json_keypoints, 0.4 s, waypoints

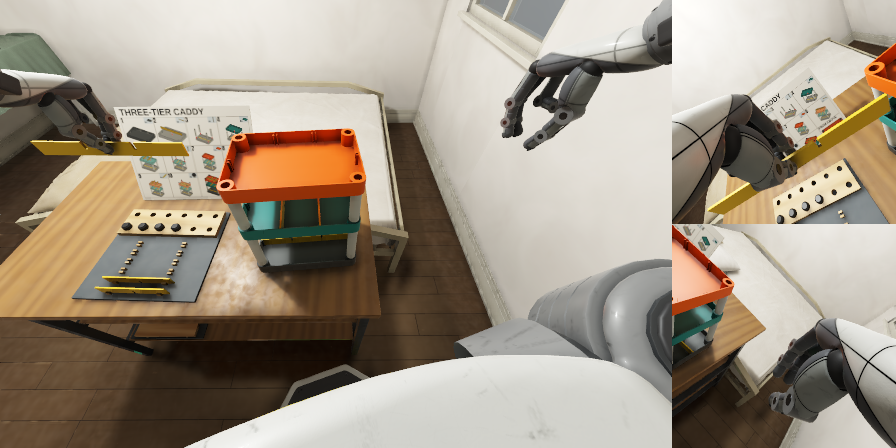R 364 -402 420, 1 1 -100, 100 -1 1, 19, tips 16 33 134, 26 68 135, 6 68 136, -10 43 71. L 617 260 374, 10 -2 -99, -95 30 -10, 0, tips 17 -42 134, 26 -57 135, 8 -57 135, -11 -38 69. Base. Head -17 52. Camera 125 -23 626, 59 -18 -79, -30 -95 0
{"right": {"points": [362.9, -402.8, 540.2, 344.2, -401.9, 420.1, 383.4, -402.4, 420.4], "thumb": [15.6, 32.8, 134.2], "index": [25.5, 67.8, 135.2], "middle": [6.5, 68.5, 135.7], "ring": [-10.3, 42.9, 71.3]}, "left": {"points": [605.0, 262.2, 493.2, 607.2, 262.8, 372.8, 626.2, 256.8, 374.8], "thumb": [17.2, -42.0, 133.7], "index": [26.2, -56.6, 135.4], "middle": [8.4, -56.7, 135.3], "ring": [-10.7, -38.4, 69.1]}, "base": [0.0, 0.0, 0.000], "head": [-0.301, 0.901]}

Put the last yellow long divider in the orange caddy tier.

{"right": {"points": [362.7, -402.9, 540.3, 344.1, -402.0, 420.1, 383.2, -402.5, 420.4], "thumb": [15.6, 33.5, 134.5], "ring": [-10.3, 42.9, 71.4]}, "left": {"points": [576.0, 109.5, 486.8, 578.0, 110.1, 366.4, 597.1, 104.7, 368.3], "thumb": [19.1, -62.6, 124.8], "index": [22.8, -46.0, 131.0], "middle": [6.3, -46.3, 130.1], "ring": [-10.8, -38.3, 69.1]}, "base": [0.1, 0.0, 0.000]}
